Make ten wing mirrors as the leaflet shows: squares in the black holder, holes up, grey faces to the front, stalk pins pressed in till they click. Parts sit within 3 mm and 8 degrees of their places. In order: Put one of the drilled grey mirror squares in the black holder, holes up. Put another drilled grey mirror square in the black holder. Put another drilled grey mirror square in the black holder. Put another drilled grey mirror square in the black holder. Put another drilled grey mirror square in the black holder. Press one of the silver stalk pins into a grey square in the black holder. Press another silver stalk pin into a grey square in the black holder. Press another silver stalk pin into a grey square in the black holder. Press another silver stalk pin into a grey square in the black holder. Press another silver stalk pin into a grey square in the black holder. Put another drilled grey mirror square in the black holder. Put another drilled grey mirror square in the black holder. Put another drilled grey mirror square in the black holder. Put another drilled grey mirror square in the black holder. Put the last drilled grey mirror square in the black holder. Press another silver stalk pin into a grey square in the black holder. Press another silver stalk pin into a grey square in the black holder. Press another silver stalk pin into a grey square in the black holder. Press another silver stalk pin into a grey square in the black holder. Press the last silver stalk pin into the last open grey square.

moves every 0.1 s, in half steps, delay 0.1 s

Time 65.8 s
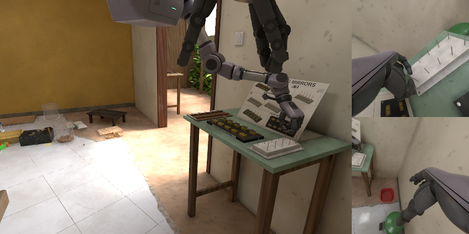C517 R518500323501598518599501487096t515488623i526605624m505606625r484606622l460602603e423429343 L627585464500600500467500594004t516467608i522440609m505457574r489460566l473462560e550510509

L500532500
L500518500
L500506500
hold
hold
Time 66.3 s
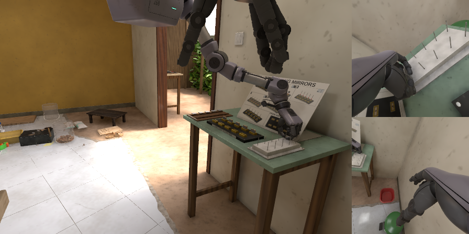C517 R518500323501598518599501487096t515488623i526605624m505606625r484606622l460602603e423429343 L627591464500600500467500594004t516467608i522440609m505457574r489460566l473462560e551509507

Lt500498500i500501500
Lt500495500i500505500
hold
Lt500496500i500505500
Lt500497500i500505500
Lt500497500i500505500
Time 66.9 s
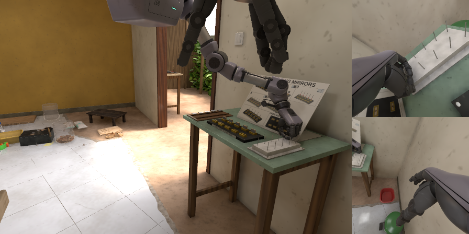C517 R518500323501598518599501487096t515488623i526605624m505606625r484606622l460602603e423429343 L627591464500600500467500594000t516462608i522445609m505457574r489460566l473462560e551509507

Lt500497500
Lt501497498i500503498m500500499r500500499
Lt502490494i499509493m500500497r500500497l500500498
Lt503484489i499515487
Lt503483489i499516487m500500497r500500497l500500497
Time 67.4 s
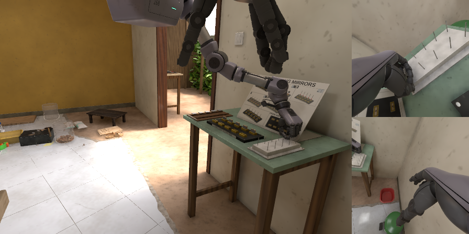C517 R518500323501598518599501487096t515488623i526605624m505606625r484606622l460602603e423429343 L627591463500600500467500594000t515460608i521449610m505456573r489460565l473462559e551509507

Lt503484490i499516488m500500497r500500497
Lt502488494i499512492m500500497r500500497l500500498
Lt502492496i500509494m500500497r500500497l500500498
L500500503m500500497r500500497l500500498
Lm500500497l500500498
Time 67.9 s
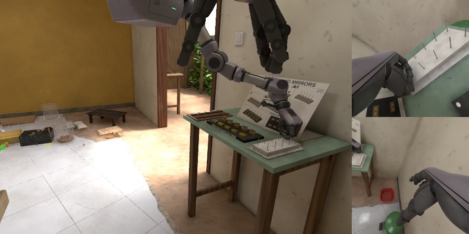C517 R518500323501598518599501487096t515488623i526605624m505606625r484606622l460602603e423429343 L627591463500600500467500594000t515460608i521449610m505456568r489460560l473462555e551509507

Lm500500497r500499497l500499498
hold
Lm500499498l500499498
L500492503m500499498r500499499l500499498
L500476503i499510494r500498499
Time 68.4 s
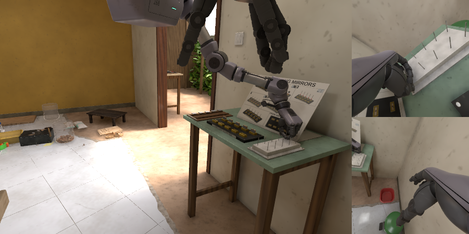C517 R518500323501598518599501487096t515488623i526605624m505606625r484606622l460602603e423429343 L627591464500600500467500594000t515460608i521449610m505456564r488459557l472461552e551509507

L500466503i500509494l500499499
L499464502t502490495i499511493
L500474500t502488494i499513491
L500486497t502492496i499509494
hold
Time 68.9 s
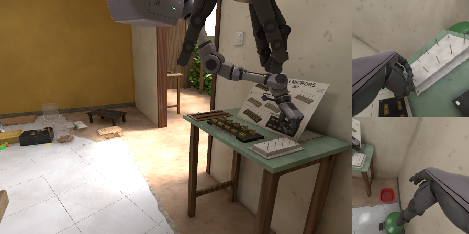C517 R518500323501598518599501487096t515488623i526605624m505606625r484606622l460602603e423429343 L627584464500600500467500594000t515460608i521449610m505455563r488457556l472460551e548511510

L500500500
hold
L495490509
L487472523
L471468548498500499500
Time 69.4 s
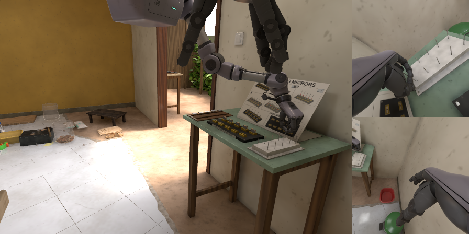C517 R518500323501598518599501487096t515488623i526605624m505606625r484606622l460602603e423429343 L627582465500600500467500594000t515460608i521449610m505455563r488457556l472460551e546512512

L449482572497500498500i499510493
L434496588497502498500t502489494i499512491
L431502593496502499500t503488493i499513490
L432500594494500498500t503486492i499515488
L431500596494500498500t504484491i499516487
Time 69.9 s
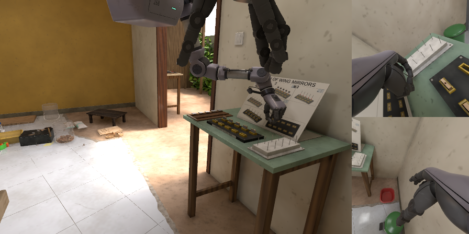C517 R518500323501598518599501487096t515488623i526605624m505606625r484606622l460602603e423429343 L614578482503600498468503595000t515460608i521449610m505455563r488457556l472460551e532516531

L431502593494500498500t504482489i499518485
L431502593495500496500
L432502594495500496500
L432502594
L432500594496500499500
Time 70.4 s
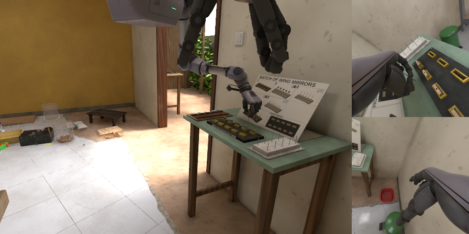C517 R518500323501598518599501487096t515488623i526605624m505606625r484606622l460602603e423429343 L596578505506600494467508594000t515460608i521449610m505455563r488457556l472460551e517508563

L431500593494500498500
L434500588495500496500
L442502582495500496500
L455508564
L471518544
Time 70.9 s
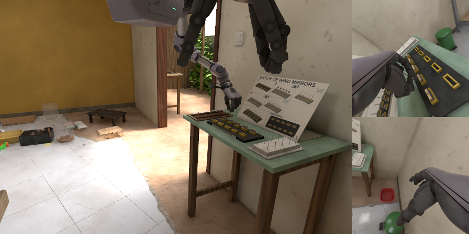C517 R518500323501598518599501487096t515488623i526605624m505606625r484606622l460602603e423429343 L579578528509599490468512594000t515460608i521449610m505455563r488457556l472460551e512485589

L484518523t504484491i499517487
L494510508t503489494i499513490m500499499
Lt502493497i499509493r500500499
hold
hold
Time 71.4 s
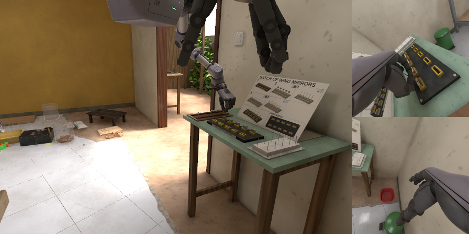C517 R518500323501598518599501487096t515488623i526605624m505606625r484606622l460602603e423429343 L575581535509599490468513594000t515460608i521449610m505455562r488457555l472460551e513480592

Lr500500501
hold
L498504499
L498508499
L498510499
L500510497
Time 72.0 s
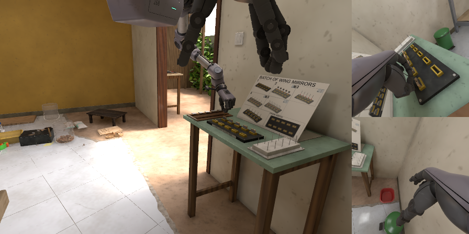C517 R518500323501598518599501487096t515488623i526605624m505606625r484606622l460602603e423429343 L574582534509599489468513594000t515460608i521449610m505454562r488457556l472460551e512482591

hold
L500502500
hold
hold
hold
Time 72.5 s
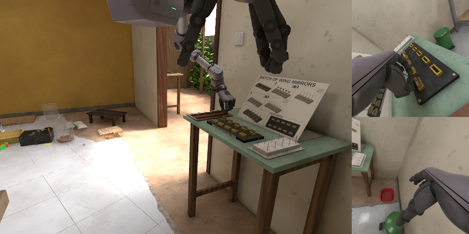C517 R518500323501598518599501487096t515488623i526605624m505606625r484606622l460602603e423429343 L574583534509599490468513594000t515460608i521450609m505454562r488457556l472460551e512483591

L500504500t503491496i499510494m500501501
L499506502t503491495
L499508502t503490495i499510493
L499508502t503489494i499511492
L497510500t503487493i499513491
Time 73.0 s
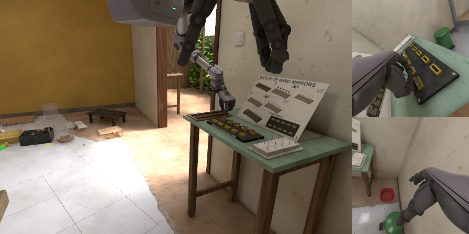C517 R518500323501598518599501487096t515488623i526605624m505606625r484606622l460602603e423429343 L574584534509599489468513594000t515460608i521450609m505455563r488457556l472460551e512484590

L497512500t504485492i499514490
L497512500t504483490i499516488
L496514502t505482489i499517486
L496516502t505481489
L496516502
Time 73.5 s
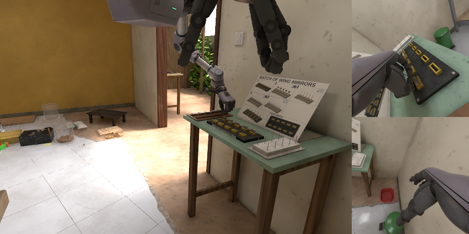C517 R518500323501598518599501487096t515488623i526605624m505606625r484606622l460602603e423429343 L574585534509599489468513594000t515460608i521449608m505455563r488457556l472460551e511485589

L496518502
L496516502
hold
L494514501500500500500t504481489i499517488
hold
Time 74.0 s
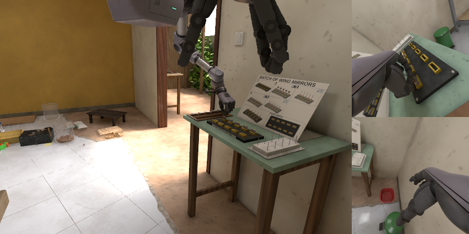C517 R518500323501598518599501487096t515488623i526605624m505606625r484606622l460602603e423429343 L574586534509599489468513594000t515460607i521449608m505455563r488457556l472460551e511486589

hold
L497506500t503486492i499514491
L500502500t501495498i500505498
L500500500t500501500i500500499
Li500499500
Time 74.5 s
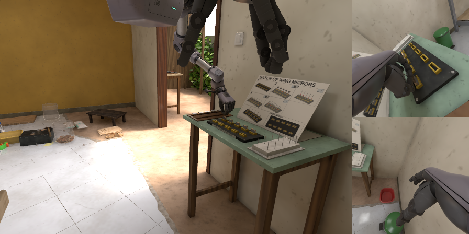C517 R518500323501598518599501487096t515488623i526605624m505606625r484606622l460602603e423429343 L574586534509599489468513594000t515460608i521449609m505455563r488457556l472460551e511486589

Lt500501500i500499500
Lt500501500i500499500
Lt500504500i500497500
Lt501506500i501492500m500501503r500501503l500501502
Li501494500m500501507r500501505l500501504
Lt501502501i501496501m500502507r500501505l500501504
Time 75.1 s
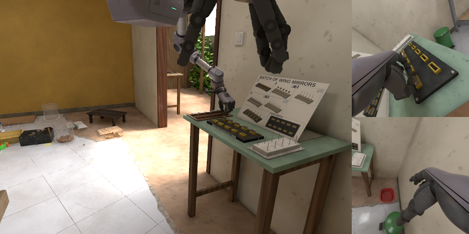C517 R518500323501598518599501487096t515488623i526605624m505606625r484606622l460602603e423429343 L574586534509599489468513594001t515466608i522443609m505456564r488458558l472460552e511486589

Lm500500506r500501505l500501505
L500496500m500500505r500501504l500501504
L502474501r500502504l500501504
L504448498l500501502
L517438478
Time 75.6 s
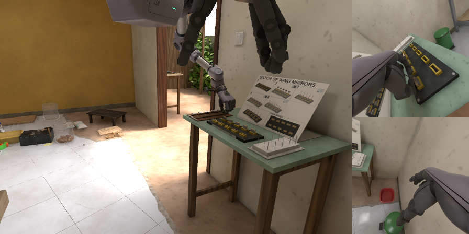C517 R518500323501598518599501487096t515488623i526605624m505606625r484606622l460602603e423429343 L575581534509599489468513594003t515467609i522441609m505457574r489460565l473462559e513480592

L534446450502500501500r500500501
L551470421503500502500
L562492406503500502500
L568502399503500502500
L568504399503500502500
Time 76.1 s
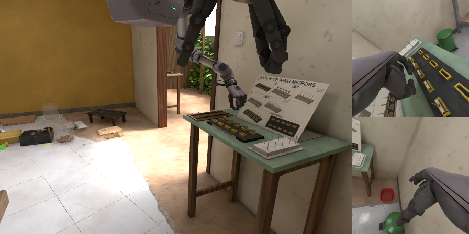C517 R518500323501598518599501487096t515488623i526605624m505606625r484606622l460602603e423429343 L586574518507599491468511594003t516467609i522441609m505457574r489460566l473462559e514490585

L567504403503500502500
L566506405503500502500
L567504403506500502500
L567504400
L566504402503498502500
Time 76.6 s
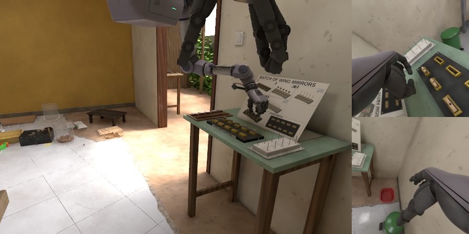C517 R518500323501598518599501487096t515488623i526605624m505606625r484606622l460602603e423429343 L604575493504600495468506594003t516467609i522441609m505457574r489460566l473462559e521513552

L565504403503498502500
L567502400506500502500
L567502400
L569504401503500502500
L566506405503500502500
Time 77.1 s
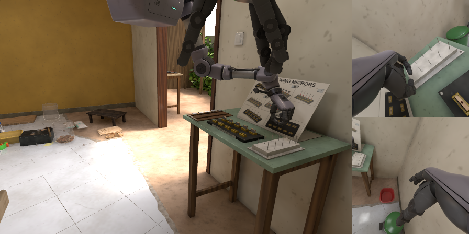C517 R518500323501598518599501487096t515488623i526605624m505606625r484606622l460602603e423429343 L622576468501600497467503594003t516467609i522441609m505457574r489460566l473462559e538515520

L555514419504500501500
L541528438
L520548470
L507558491
L500556503
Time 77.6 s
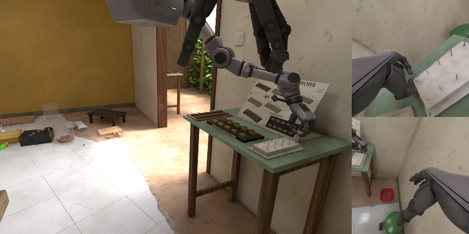C517 R518500323501598518599501487096t515488623i526605624m505606625r484606622l460602603e423429343 L633585452500600500468500595003t516467609i522441609m505457574r489460566l473462559e559502498

L500542503
L500522503
hold
hold
hold
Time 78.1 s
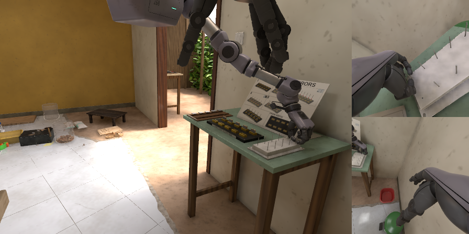C517 R518500323501598518599501487096t515488623i526605624m505606625r484606622l460602603e423429343 L633591452500600500467500595003t516467609i522441609m505457574r489460566l473462559e564497495

L500502500t500498499i500502500
Lt500495499i500505500
Lt500495500
Li500505500
Lt500497500i500505500
Lt500497500i500505500
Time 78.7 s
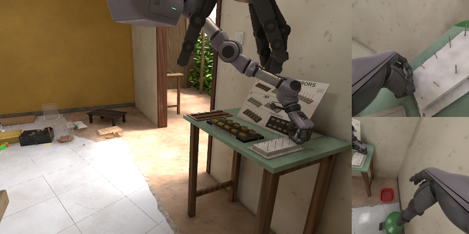C517 R518500323501598518599501487096t515488623i526605624m505606625r484606622l460602603e423429343 L633591452501600500467501595000t516462609i521446610m505457574r489460566l473462559e564497495

Lt500499500i500501500
Lt501494496i499506495m500500499r500500499l500500499
Lt502487491i499512490m500500497r500500497l500500498
L500500500t504482488i499517487l500500497
Lm500500497r500500497
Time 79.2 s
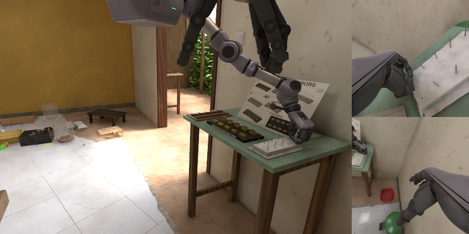C517 R518500323501598518599501487096t515488623i526605624m505606625r484606622l460602603e423429343 L633591452500600500467501594000t515460608i521448609m505457572r489460564l473462558e564497495

L502496501i499517487m500500497r500500497l500500498
L502484501m500500497r500500497l500500498
L499470502m500500497r500500497l500500498
L499464502502500501500m500500497r500499497l500499498
L499468502
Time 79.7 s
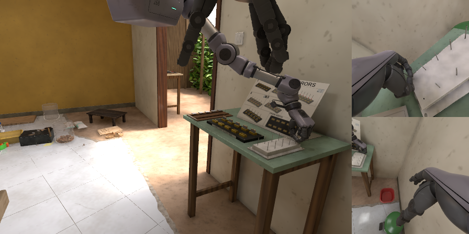C517 R518500323501598518599501487096t515488623i526605624m505606625r484606622l460602603e423429343 L633588452500600500467501595000t515460608i521449609m505457568r489460560l473462555e560501497

L503480500m500500497r500499498l500499498
hold
Lm500499498r500499498l500499498
hold
hold
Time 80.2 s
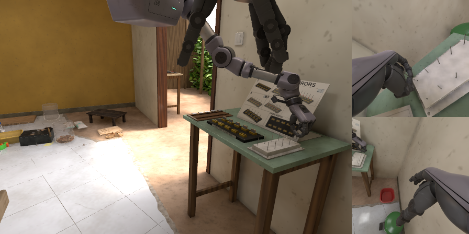C517 R518500323501598518599501487096t515488623i526605624m505606625r484606622l460602603e423429343 L633583452500600500467500594000t515460608i521449609m505456564r488458557l472461552e557503498

hold
hold
L500500497
hold
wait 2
L492482517
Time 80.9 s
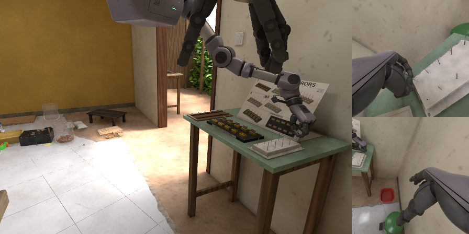C517 R518500323501598518599501487096t515488623i526605624m505606625r484606622l460602603e423429343 L633583452500600500467500594000t514459608i521449609m505456563r488458556l472461551e557503498

L480466535
L457474563498500499500
L442490579497500500500
L432500591
L431500593497500500500
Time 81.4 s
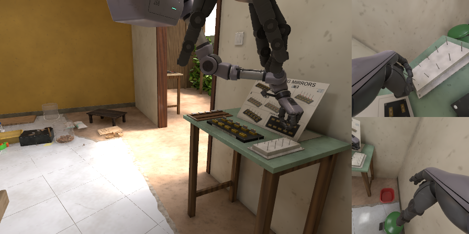C517 R518500323501598518599501487096t515488623i526605624m505606625r484606622l460602603e423429343 L621578468501600499467501594000t514459608i521449609m505456563r488458556l472461551e541514516

L432502591
L432502591
L431502593498500503500
L432502591496500502500
L433502593
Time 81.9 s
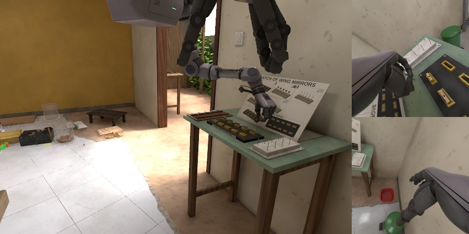C517 R518500323501598518599501487096t515488623i526605624m505606625r484606622l460602603e423429343 L605578488501600498467503594000t514459608i521449609m505456563r488458556l472461551e526517538

L431500593
L432500591497500500500
L434502588
L438502586
L447502575497500500500
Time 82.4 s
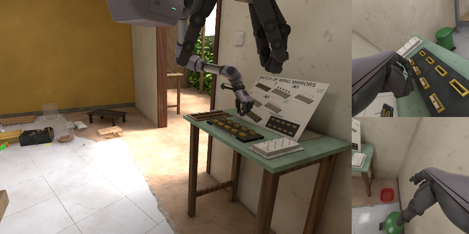C517 R518500323501598518599501487096t515488623i526605624m505606625r484606622l460602603e423429343 L586578514501600496467504594000t514459608i521449609m505456563r488458556l472461551e512502573

L461512553
L477520533i499518486m500499499r500499500l500499500
L489518514
hold
hold
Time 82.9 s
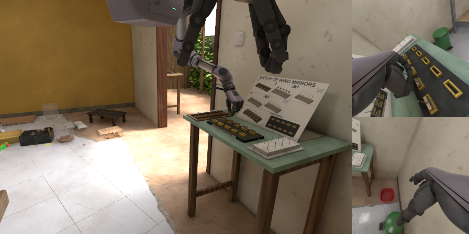C517 R518500323501598518599501487096t515488623i526605624m505606625r484606622l460602603e423429343 L580581522501600495467505594000t514460608i521449609m505455562r488457556l472460551e510496580

hold
L500504500
L500508500
L500510500
L500508500
hold
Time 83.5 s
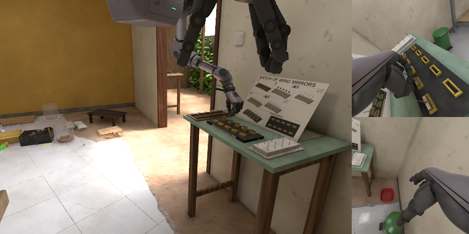C517 R518500323501598518599501487096t515488623i526605624m505606625r484606622l460602603e423429343 L580582522501600495467505594000t514460608i521449609m505455562r488457556l472460551e510497579

hold
Lt506482490
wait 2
L500504500
L500506500
L500508500
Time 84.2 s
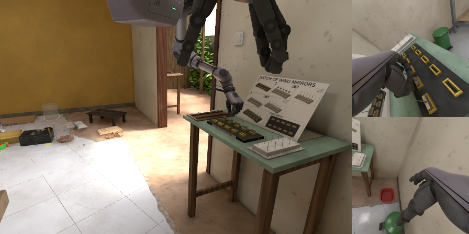C517 R518500323501598518599501487096t515488623i526605624m505606625r484606622l460602603e423429343 L580583522501600495467505594000t514459608i521449610m505455562r488457556l472460551e510497578

L497508500
L497510500
L497512500
L497512500
L494512501
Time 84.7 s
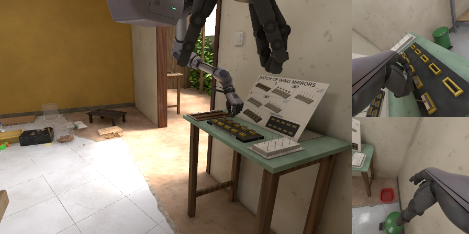C517 R518500323501598518599501487096t515488623i526605624m505606625r484606622l460602603e423429343 L580584522501600495467505594000t514459608i521449610m505455562r488457556l472460551e510498578

L494514501
L494516501
L494518501
L493520502
hold
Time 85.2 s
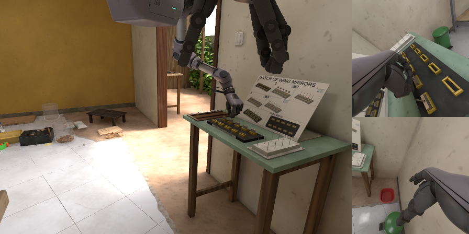C517 R518500323501598518599501487096t515488623i526605624m505606625r484606622l460602603e423429343 L580585522501600495467506594000t514460608i521449609m505455562r488457556l472460551e510499577

L496512502
hold
hold
L497506500t503491495i499510493
L500500500t499500500i500501500
Lt500501500i500499500
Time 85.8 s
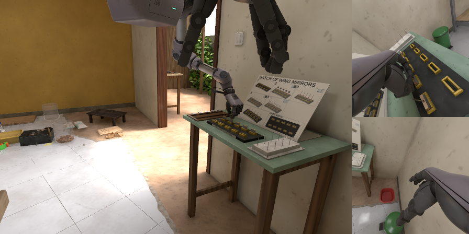C517 R518500323501598518599501487096t515488623i526605624m505606625r484606622l460602603e423429343 L580586522501600495467505594000t514460608i521449609m505455562r488457556l472460551e510499577

Lt500501500
Lt501501500i500498500
Lt500502500
Lt500506501i500494500m500500501
Lt501506500i501493500m500501505r500502504l500502504
